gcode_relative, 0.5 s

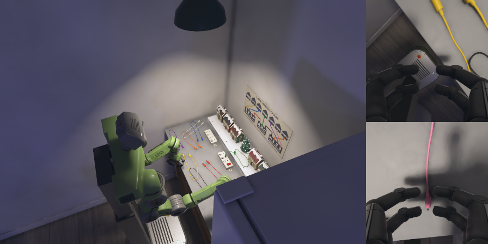R 480 -204 30, -1 0 -100, -13 -99 0, 18, tips 18 -17 130, 18 17 130, -18 17 130, -18 -17 130. L 301 189 51, 0 0 -100, 77 -64 0, 25, tips 19 21 131, 18 -21 131, -18 -21 131, -18 21 131. Base. Camera 81 -814 1532, 20 67 -71, 93 -35 -7

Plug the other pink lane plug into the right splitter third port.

T1 G91 G1 X-0.6 Y-0.2 Z-28.6 A0.0 B0.0 C0.0 S17.6
